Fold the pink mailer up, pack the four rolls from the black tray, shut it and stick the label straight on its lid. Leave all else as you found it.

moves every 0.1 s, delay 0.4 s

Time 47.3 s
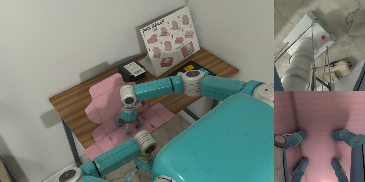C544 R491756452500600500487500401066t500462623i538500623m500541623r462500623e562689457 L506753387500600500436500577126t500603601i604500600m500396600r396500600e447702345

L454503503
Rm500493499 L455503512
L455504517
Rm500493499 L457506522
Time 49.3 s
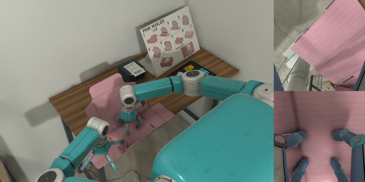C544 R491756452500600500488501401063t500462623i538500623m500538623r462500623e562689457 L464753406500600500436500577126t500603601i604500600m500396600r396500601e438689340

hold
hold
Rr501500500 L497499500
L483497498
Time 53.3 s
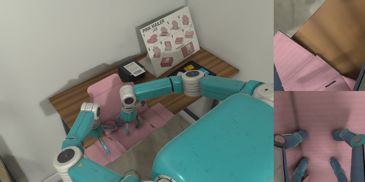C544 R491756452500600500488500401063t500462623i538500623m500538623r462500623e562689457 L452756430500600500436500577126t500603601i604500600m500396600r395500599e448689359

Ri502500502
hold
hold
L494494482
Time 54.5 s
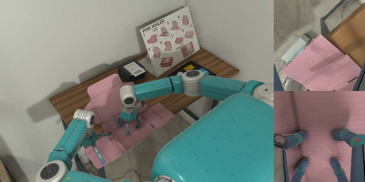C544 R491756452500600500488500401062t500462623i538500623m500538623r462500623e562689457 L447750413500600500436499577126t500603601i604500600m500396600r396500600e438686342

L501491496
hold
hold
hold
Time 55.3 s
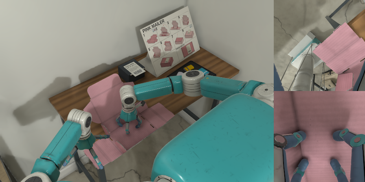C544 R491756452500600500488500401063t500462623i538500623m500538623r462500623e562689457 L449734400500600500436500577126t500603601i604500600m500396600r396500600e433677329

Lt500473518i475500517m500524516r524500516
Li480500512m500518510r517500510
Li490500505m500509504r509500504
Li497500500m500502500r502500500
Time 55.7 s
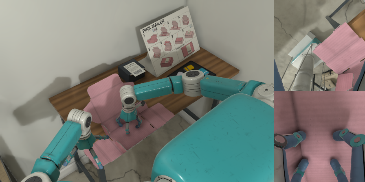C544 R491756452500600500488500401063t500462623i538500623m500538623r462500623e562689457 L449734400500600500436500577126t500600605i599500606m500401606r401500606e433677330

L500499500i502500498m500498498r499500498
R504507500 L502498500500499500500t500495500i499500497m500501497r501500497
R513497504500499500500 L514495503500493500500t500488500i492500497m500508497r508500497e501497507
R523489509500497500500i502500502 L528492506500486500500t500488500
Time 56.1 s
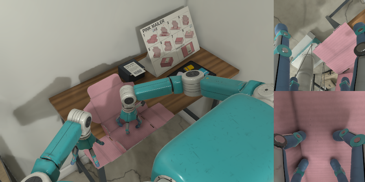C544 R491756452500600500488500401063t500462623i538500623m500538623r462500623e562689457 L449734400500600500436500577126t500574622i571500625m500429625r429500625e433677330

R525493512500497501500 L536490507500483500500t500496500i495500498m500506498r505500498
R522504509500498501500i499500499m500501500r499500500 L537489506500483500500t500499500m500502499r501500499
R513512504r499500500 L535490505500483500500
R504512502 L534492507500483500500t500497500
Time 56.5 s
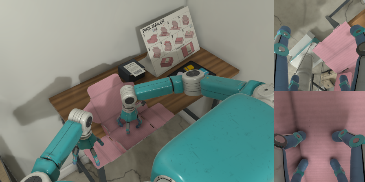C544 R493756452501600500488501401062t500462623i537500624m500537623r462500623e564689459 L451733400500600500433500574119t500568623i565500626m500435626r435500626e433677331

R502511501 L535493511500482500500t500496501i493500501m500507501r507500501
L533495515499482500500t500499500i499500500m500499500r501500500
L531498518499483500500t500495501i493500501m500507501r507500501
Rt500501500 L530499520500483500500t500501499i503500499m500497499r497500499
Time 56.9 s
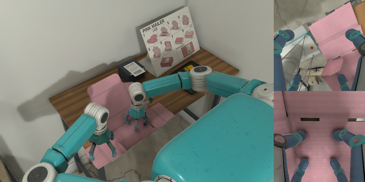C544 R501756456500600500492500400062t500462623i538500623m500537623r463500623e572690465 L466729403500600500416500555108t500562623i560500624m500441623r440500624e435677338

Ri500500501 L531500521500482500500
L530501522500483500500i504500499
L528510521500490500500t500501500
L525522518500496500500
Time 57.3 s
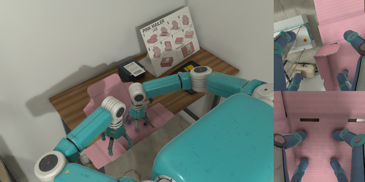C544 R501756456500600500492500400062t500462623i538500623m500537623r462500623e572690465 L481727409500600499405500531102t500559624i557500624m500443624r443500624e440679350

L515535512
Rm500501501 L504542506
Ri500500502 L497539504
Rr499500501 L494531507
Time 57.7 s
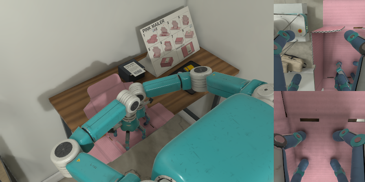C544 R501756456500600500492500400062t500462623i538500622m500538623r462500623e572690465 L494729418500600499400500510105t500560623i559500623m500441623r441500623e449682362

L489521512
L486515517
L487512516
L491512511
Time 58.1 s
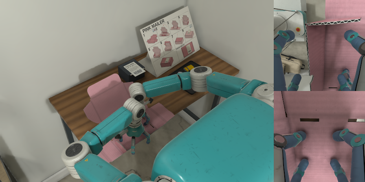C544 R501756456500600500492500400062t500462623i538500622m500538623r462500623e572690465 L497746421500600499400500508105t500560623i559500623m500441623r440500623e454690365

L495514506
L498514502
L498512499
Li498500500r498500501
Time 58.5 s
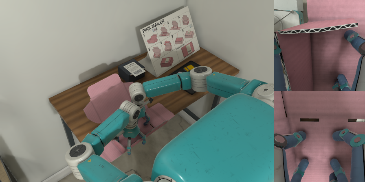C544 R501756456500600500492500400062t500462623i538500623m500537623r462500623e572690465 L492753427500600499400500509105t500560623i560500623m500441623r440500623e456693366

Ri501500502 L498511499
Lr497500501
R502508502t500498500i503500502m500504501r497500501
R511495503499500501500i504500502 Lm500500501
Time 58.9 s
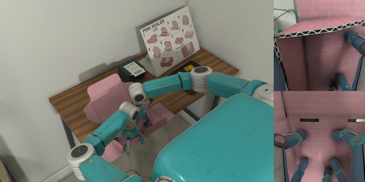C544 R501756456500600500492500400062t500463623i537500623m500537623r462500623e572690465 L491756429499600502400499509106t500560623i561500623m500440623r442500622e457694366

R521481506498500502500t500498500i505500502m500504501r497500500e526490521 Li500500501r496500502
R529477514496500505500m500501499r499500499 Lt500499501
R534484521494500507500i500500499m500499499r500500499 Lr495500501
R538491525493500507500
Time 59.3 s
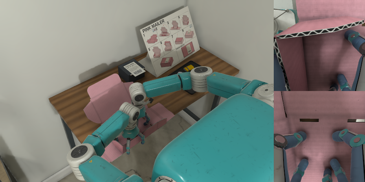C544 R502756456500600500492500400062t500462623i537500623m500538623r462500623e572690465 L491756429499600503400498509106t500560623i559500623m500440623r442500622e457694366

R538493526493500507500r501500500 Li499500500r494500500
R537494526493500507500 Lr493500500
R538494524494500507500
R539496515496500505500 Lm500500499r492500500
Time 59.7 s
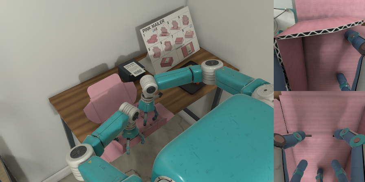C544 R513749461493600495492494401066t500461623i541500625m500540623r460500623e588687475 L491755429499600504400499509107t500560623i560500624m500440624r443500624e456694365

R538499503498500503500
R532502486 Lr491500499
R523506473499500500500 Lt500498500
R499511471 Lr490500499
